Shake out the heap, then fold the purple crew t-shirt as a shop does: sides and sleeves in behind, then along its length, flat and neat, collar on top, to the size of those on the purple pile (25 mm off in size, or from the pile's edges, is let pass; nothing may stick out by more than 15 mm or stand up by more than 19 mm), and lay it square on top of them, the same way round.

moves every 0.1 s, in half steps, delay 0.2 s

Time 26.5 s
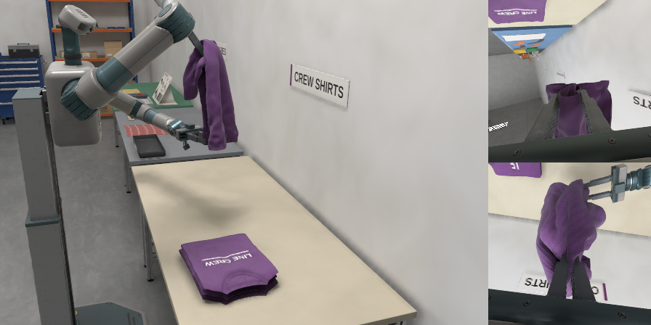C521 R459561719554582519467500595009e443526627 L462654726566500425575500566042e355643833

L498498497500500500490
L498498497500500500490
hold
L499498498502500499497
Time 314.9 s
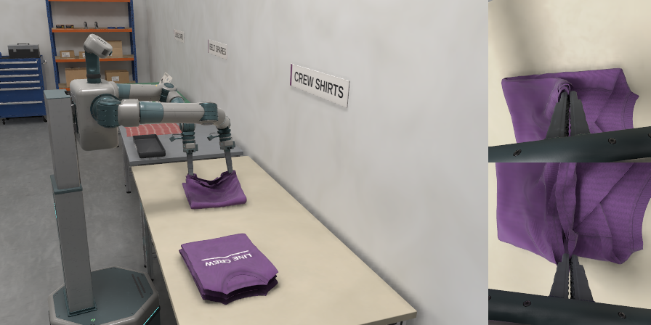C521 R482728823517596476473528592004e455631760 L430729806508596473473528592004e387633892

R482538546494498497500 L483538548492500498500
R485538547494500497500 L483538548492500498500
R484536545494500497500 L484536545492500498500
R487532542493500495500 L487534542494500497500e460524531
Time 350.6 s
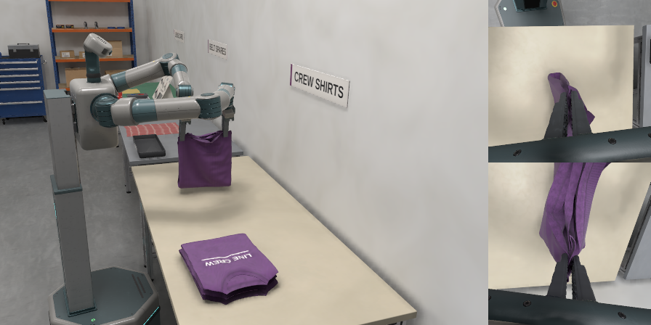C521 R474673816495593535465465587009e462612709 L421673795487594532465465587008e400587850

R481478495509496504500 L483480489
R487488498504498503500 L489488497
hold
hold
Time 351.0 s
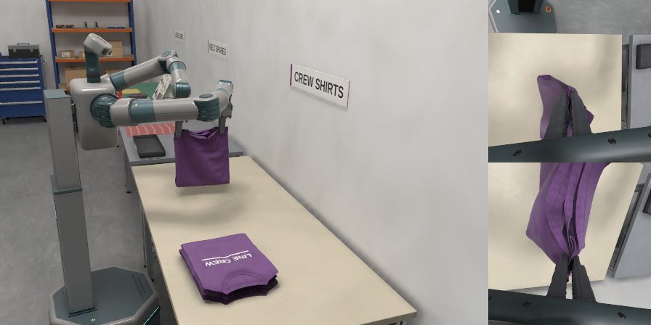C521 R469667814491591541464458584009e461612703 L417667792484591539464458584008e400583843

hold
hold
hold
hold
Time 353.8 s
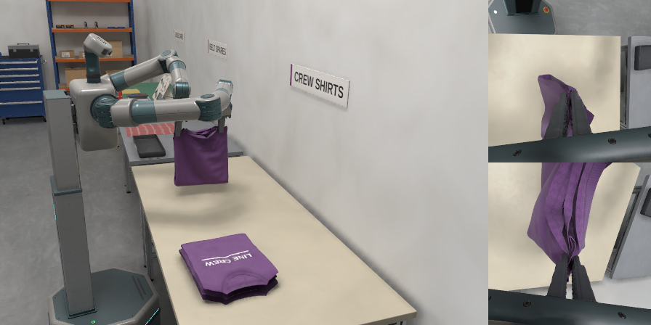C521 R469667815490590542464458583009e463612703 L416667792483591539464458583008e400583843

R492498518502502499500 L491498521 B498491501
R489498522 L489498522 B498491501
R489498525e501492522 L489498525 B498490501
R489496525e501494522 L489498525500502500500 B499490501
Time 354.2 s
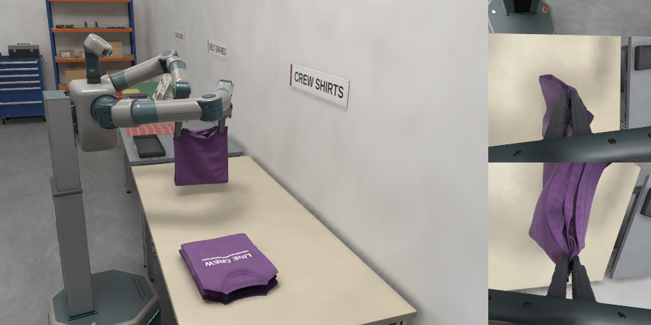C521 R469667814490590542464458583009e464612702 L417667791483591539464458583008e401582842

R491496525 L490498526 B498489501
R490498524 L490498526e491494521 B498488501
R490498526 L488498527 B498488501
R487496526 L488496527 B498487501
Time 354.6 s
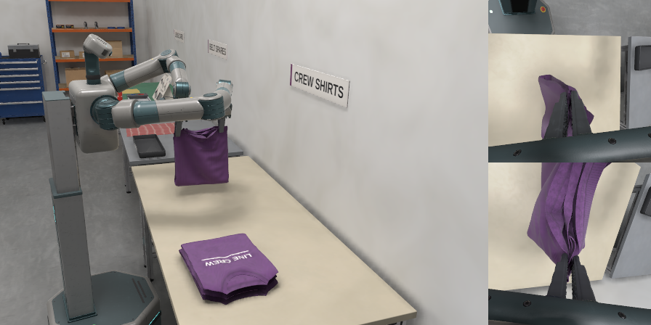C521 R469667815490590542464457583009e466611702 L417667792483591539464458583008e400582842

R487498530 L487498530 B498487501
R488498532 L488498532 B498486502
R488498532501502502500 L488498532 B498486502
R488498532 L487498535 B497486501
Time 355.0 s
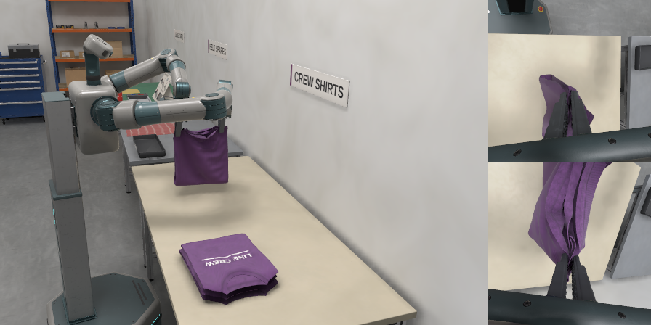C521 R469667814490590542464457583009e468610701 L417667791483591539464458583008e400581842

R486496533 L486498533 B497486501
R486496533 L485496536502502499500 B497485501
R485496536 L485498536 B497484502
R487498535 L486498537 B497484502
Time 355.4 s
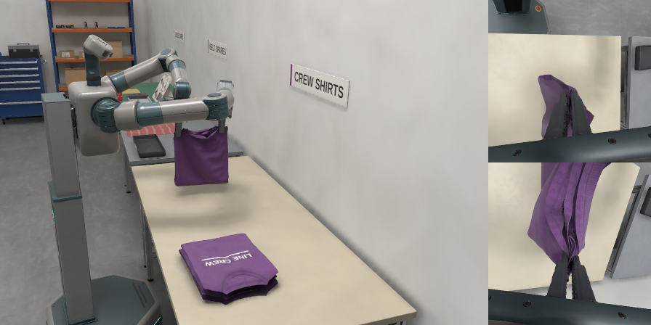C521 R469667814489590542464457583009e470610701 L417667791483591538464458583008e399581841

R487498535502502499500 L486498537 B498484502
R486498537 L485498538 B498483502
R486498537 L485498538 B497483502
R485498538 L485498538e481498536 B497483502
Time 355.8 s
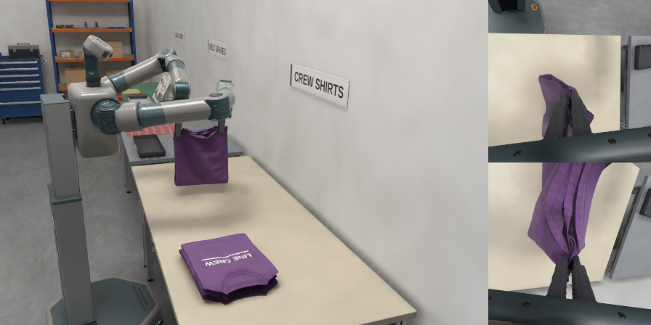C521 R469667814489590542464457583009e472610701 L417667791484591539464458583008e399581841

R484496537 L483498539501502502500e480496534 B497483501
R485496538 L484496541 B497482501
R486498540500502500500 L484498541 B497482502
R485498538 L486498540 B497482502
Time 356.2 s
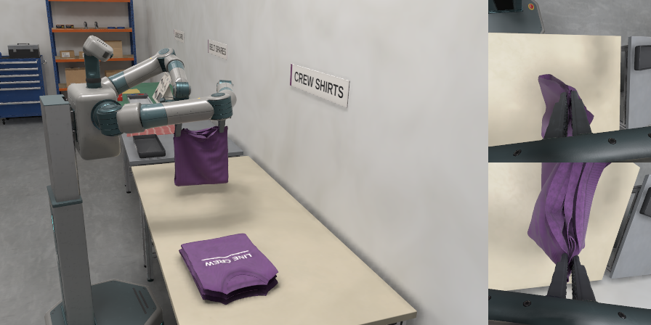C521 R469667814490590542464457583009e474610701 L417667791483591539464458583008e397580840

R486498540 L484498541500500500500 B497482502
R486498540 L484498541 B497482502
R483496539 L484498541 B497482502
R486496540502502499500 L484498541 B497482502
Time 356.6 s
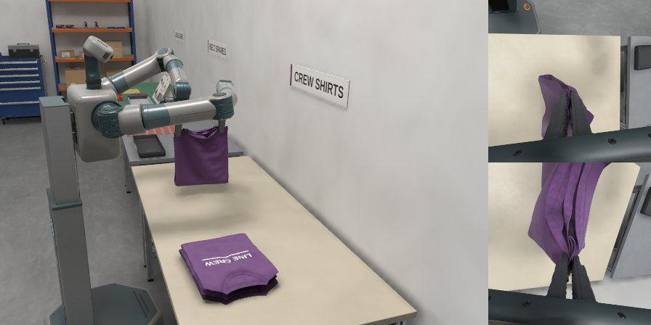C521 R469667814490590542464457583009e475610701 L417667791483591539464457583008e396580839

R485496538 L484498541500502500500 B497481502
R486498540e488496544 L484498541 B497481502
R486498540 L486498540 B497482502
R486498540 L486498540 B497482502
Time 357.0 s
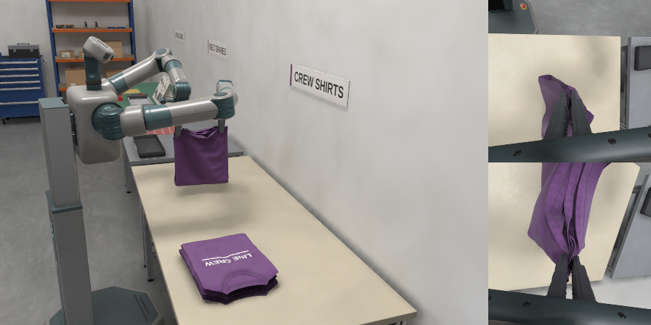C521 R469667814490590542464457583009e476610701 L417667792483591539464458583008e393580838

R486496540 L484498541 B497482502
R485498538 L485498543e469500531 B497481502
R486496537502502499500 L484498541e470500528 B497482502
R486496537 L486496540502502499500 B497482502
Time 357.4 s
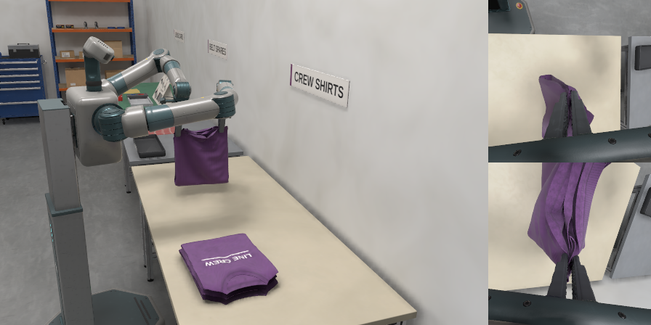C521 R469667815490590542464457583009e476609701 L417667792483591538464458583008e390581837

R486496537 L485498538 B497482502
R485498538 L486498540 B497482502
R484498537 L485498538 B497482502
R486498537 L486498537 B497482501
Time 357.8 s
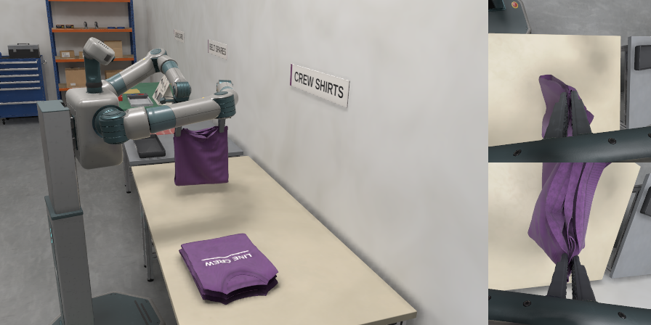C521 R469667815490590542464457583009e477609701 L417667792483591539464458583008e387580835

R485496536 L486498537 B497482501
R489496534501502502500 L486498537 B497483502
R487496535 L485498536 B497484502
R487498535 L485498536501502502500 B497484502
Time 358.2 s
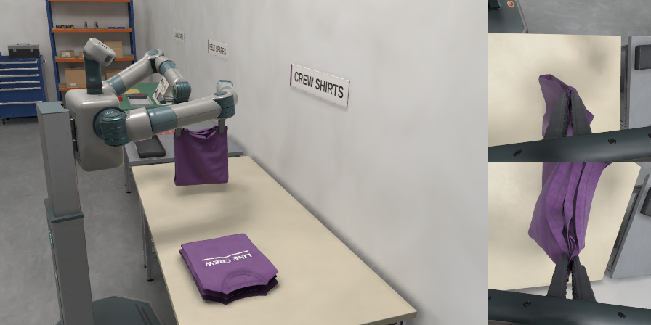C521 R469667815490590542464457583009e476609701 L417667792483591539464458583008e384582834

R487498535502502499500 L485498536 B497484502
R488498532 L487498535 B497484502
R487498530 L488496532 B497484501
R489496529 L487496530e471502518 B497484501
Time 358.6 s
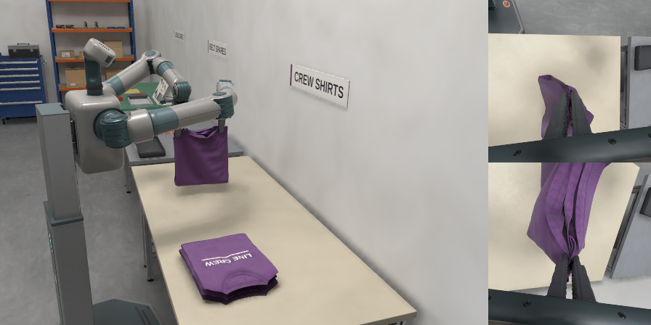C521 R469667815489590542464457583009e475610701 L416667792483591539464458583008e380583832

R489496529 L489496529 B498485502
R491496528 L489498529 B498486502
R489498529 L490498531 B498486501
R491498528 L490498531502502499500 B497486501
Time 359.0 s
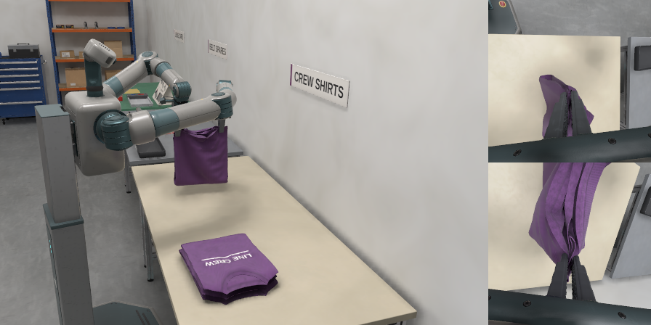C521 R469667815490590542464457583009e474610701 L416667792483591539464458583008e376583829

R489496525502502499500 L490496526 B498487501
R492496523 L489496525 B498488501
R489496522 L490496524 B498488501
R492498523 L491498525500500500500 B498488502
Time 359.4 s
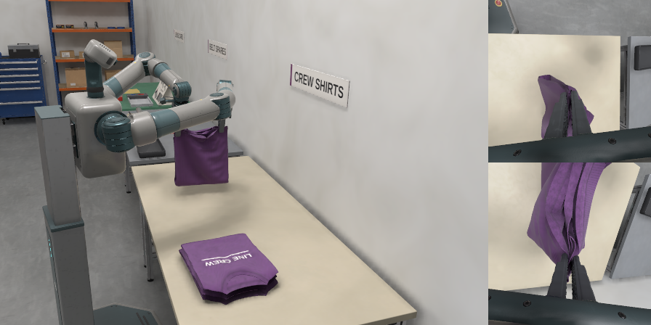C521 R469667815490590542464457583009e472610701 L416667792483591539464458583008e373584827

R491498521 L492498523 B498489502
R491496521 L491498521 B498490501
R492496518 L491498521 B498490501
R491496517 L492496518 B498490501
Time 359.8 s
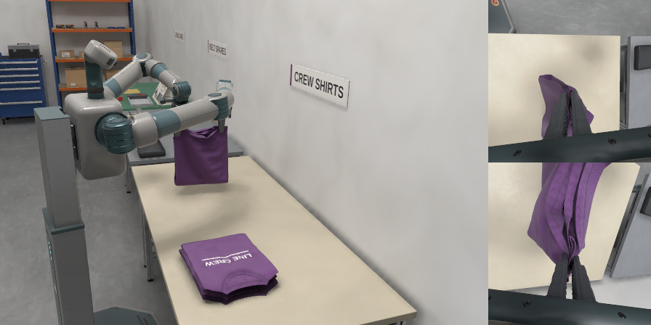C521 R469667815490590542464457583009e470611702 L416667793483591539464458583008e370585825

R493496516 L493496516 B499491501
R494498515 L494496515 B499492501
R494498515 L494498515e487500505 B499492501
R493498513500502500500 L494498515 B498493501
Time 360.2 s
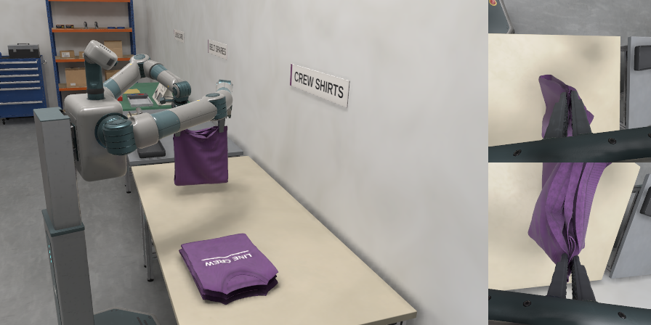C521 R469667815490590542464457583009e468611702 L416667793483591539464458583008e368586823

R492496511 L492498511 B499493500
R493494508 L493496508 B499494500
R495496507 L494498510500502500500 B499495500
R497498506 L498498508 B499496501
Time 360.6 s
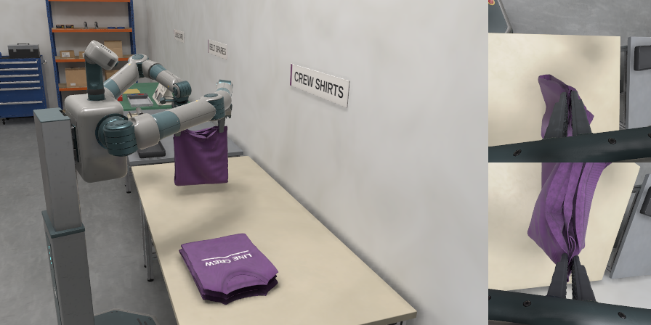C521 R469667816490590542464458583009e466611702 L416667793483591539464458583008e366586821

R494498506 L495498507 B499496501
R496496505 L496498505 B500496501
R498496501 L497498502 B500497500
L498496501
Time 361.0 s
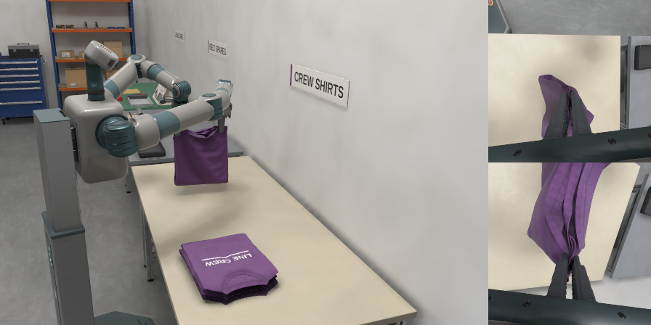C521 R469667816490590542464458583009e464611703 L416667793483591538464458583008e364587820

R500498500 B499499500
hold
L497498499
hold
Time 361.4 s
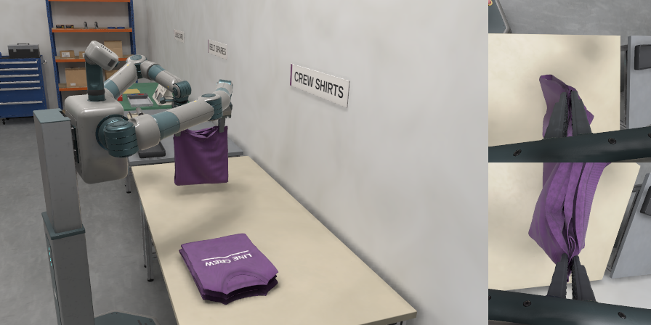C521 R469667816490590542464458583009e464612703 L416667793483591538464458584008e364587820

hold
hold
hold
R497496495
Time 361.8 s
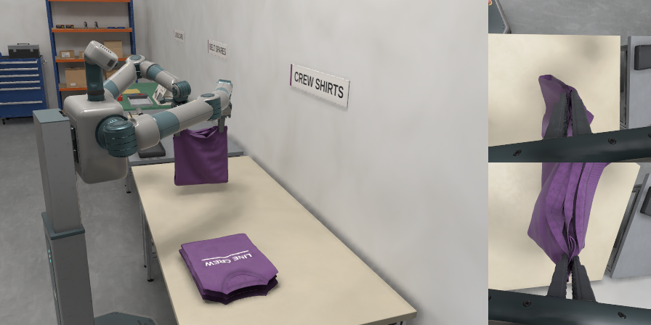C521 R469667816490590542464458583009e463612703 L416667793483591538464458583008e364587820

hold
hold
hold
hold
